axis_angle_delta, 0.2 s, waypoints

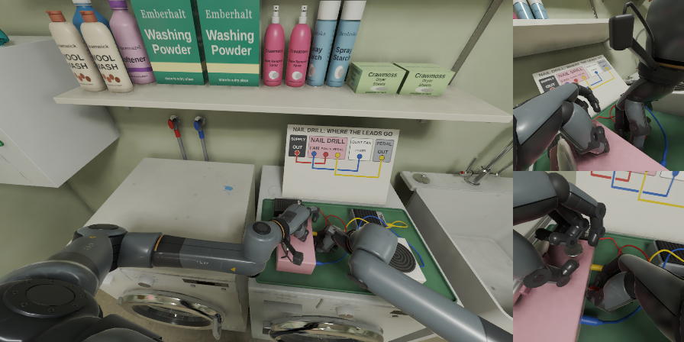R 477 -67 29, -23 41 -88, 96 -2 -27, 0, tips 26 38 122, 25 62 123, 6 44 75, -13 41 67. L 505 -29 97, 34 -46 -82, -87 18 -46, 15, tips 18 -24 106, 26 -68 109, 6 -44 75, -13 -41 66. Base. Camera 129 25 629, 71 23 -66, 31 -95 0

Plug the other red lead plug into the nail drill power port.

right position: -0.3 0.5 0.0; rotation: 0.67 0.35 0.65 0.5; thumb: -0.9 1.2 -0.3; index: -0.1 -1.1 -0.4; middle: 0.0 0.0 0.0; ring: 0.0 0.0 -0.1
left position: -0.1 0.0 -1.2; rotation: -0.49 -0.78 0.39 1.2; gripper: 2.3; thumb: 0.0 0.8 0.1; index: 0.0 0.0 0.0; middle: 0.0 0.0 -0.1; ring: 0.0 0.0 0.0
